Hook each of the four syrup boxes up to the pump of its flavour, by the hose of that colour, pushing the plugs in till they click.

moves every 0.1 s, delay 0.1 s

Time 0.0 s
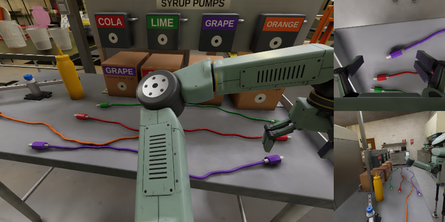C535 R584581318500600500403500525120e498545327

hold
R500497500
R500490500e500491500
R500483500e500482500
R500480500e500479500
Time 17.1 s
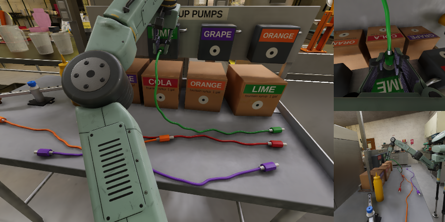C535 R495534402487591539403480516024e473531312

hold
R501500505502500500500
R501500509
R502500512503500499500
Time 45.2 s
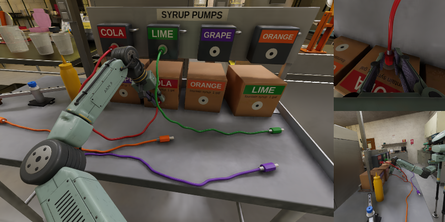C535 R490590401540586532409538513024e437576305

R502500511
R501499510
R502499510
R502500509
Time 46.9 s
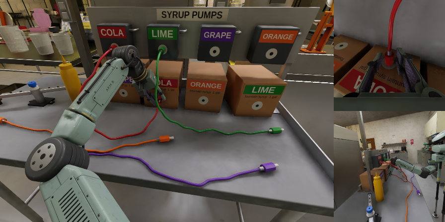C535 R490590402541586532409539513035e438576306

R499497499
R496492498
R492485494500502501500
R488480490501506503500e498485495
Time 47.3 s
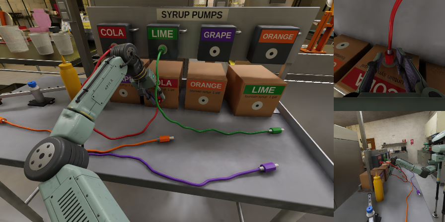C535 R489587401541586531409539513035e438576306

R485482484501511506497
R484491478502514508500
R484498475503516509500
R486503473503516509500
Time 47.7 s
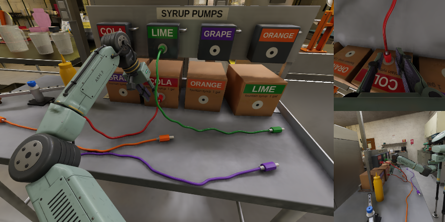C535 R482581392537589527409527532032e435570301

R488506472503516508500e486502482
R489507472503516508500
R491507472504516508500
R494507472505516507500
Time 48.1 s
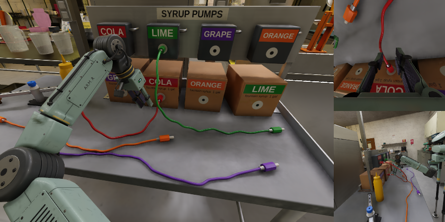C535 R478584380531592524417514554032e429573293

R496506471505517507500
R499505471505516507500e489506481
R503504471506516507500e489507480
R506504472506516506500e491509483
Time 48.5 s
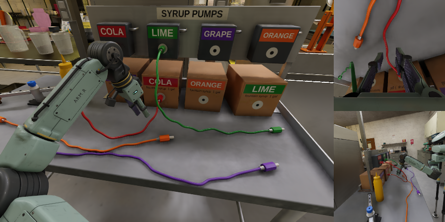C535 R477586369527593525430502571032e425575287

R509504473506516505500e492510484
R512504473507516505500e493511485
R515504474507516505500e494512487
R517505477507516504500e496512491
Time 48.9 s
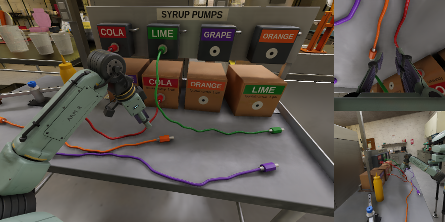C535 R481588357526592529449487585032e421580279

R519504481507516503500e497510493
R522503483508516503500
R522501488507513502500
R520500493506511501500
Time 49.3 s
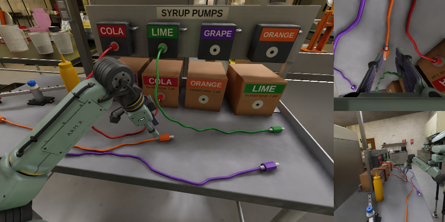C535 R490588349528590533471475592032e420584276

R515499497504508501500
R510499498502506501500
R505499499
hold
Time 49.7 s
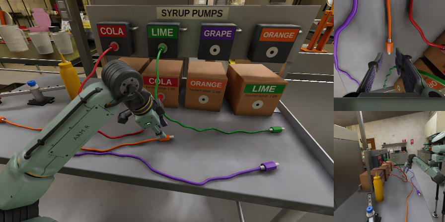C535 R496588347530589535482469593032e421586278

hold
Re499499498
Re495487490
R500500500e493474481
Re493467477
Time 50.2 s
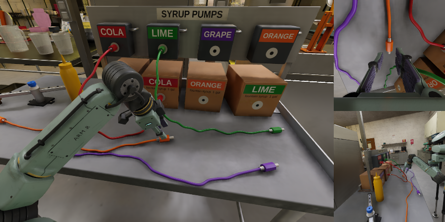C535 R496589347531589535482469594032e420584277

Re495465476
Re498466478
Re499474482
hold
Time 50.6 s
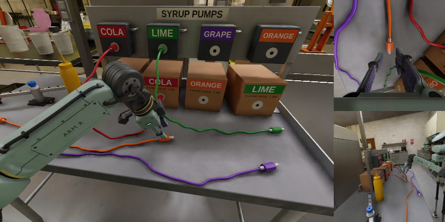C535 R496589347530589535482470594032e418569267

hold
hold
hold
R500504501
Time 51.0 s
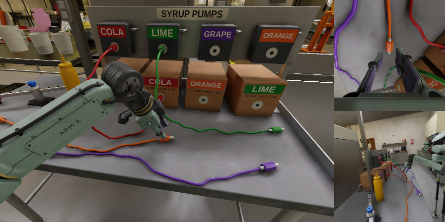C535 R496589347531589535482470594032e418566265

R499509503498501499500
R499516506497501499500e499508504
R499521508497501499500e500507505
R499521507498501499500
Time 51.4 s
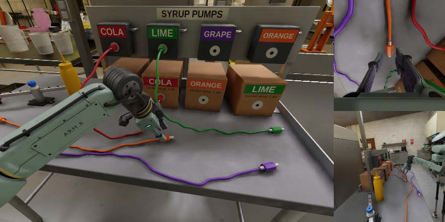C535 R495594349532589532483472595032e418568267

R498519505
R499514503
R500508502
R500503501
